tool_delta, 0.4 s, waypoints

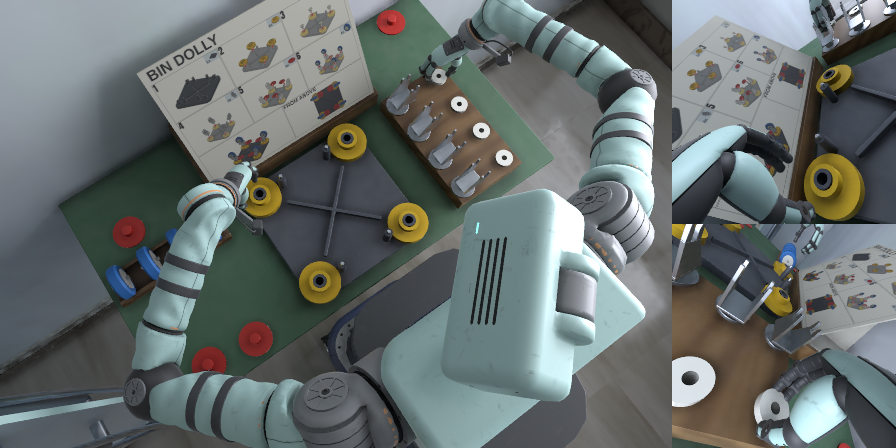R 238 1029 635, 0 100 0, -98 0 -21, 29, tips 13 16 105, 20 58 105, 5 58 105. L -174 959 330, 0 100 1, -20 1 -98, 43, tips 13 -11 105, 20 -67 106, 6 -67 106. Base. Camera 1089, 0 96 26, 100 0 0

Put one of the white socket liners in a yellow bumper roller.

R506511427499500502485t502524494i499487497m500489496 L477580444499500507487t500489499i499507499m500507498 B500500500
